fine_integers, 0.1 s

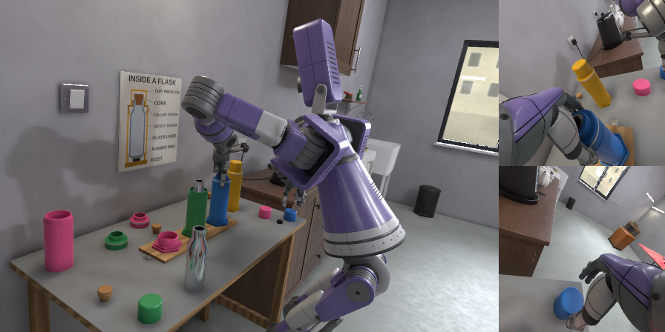R 235 -246 76, -1 0 -100, -50 -87 0, 70, tips 15 4 125, 24 89 126, 6 89 126, -10 40 66. L 436 40 190, 0 0 -100, -62 78 0, 74, tips 15 -2 125, 24 -91 125, 6 -91 125, -10 -41 57. Base. Camera -246 1052 571, 47 -85 -24, -85 -51 13
23473,-24585,7563,30356,-8082,-88,6982,1465,411,12456,2378,8911,12580,616,8875,12553,-975,4046,6611,43566,4033,18994,10300,-29651,10,7362,1496,-227,12453,2403,-9075,12525,575,-9103,12515,-981,-4143,5698,0,0,0

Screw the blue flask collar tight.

23470,-24588,7592,30355,-8081,-90,6986,1470,419,12458,2376,8929,12579,613,8892,12555,-974,4042,6583,43540,4072,18942,11388,-29236,-54,8003,1495,15,12451,2397,-9468,12523,572,-9330,12530,-981,-4031,6278,2,-1,0
